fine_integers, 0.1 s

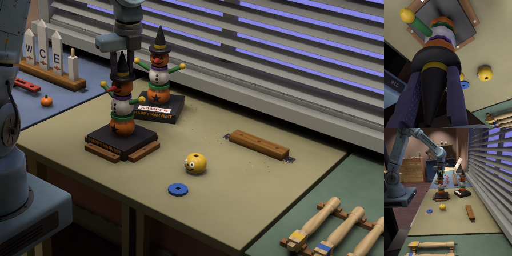R 495 9 214, 0 0 -100, 91 -41 0, 30. Camera -616 -949 817, 73 50 -46, 58 -81 5
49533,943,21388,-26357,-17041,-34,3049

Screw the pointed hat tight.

49566,992,21390,-26543,-16762,-39,20
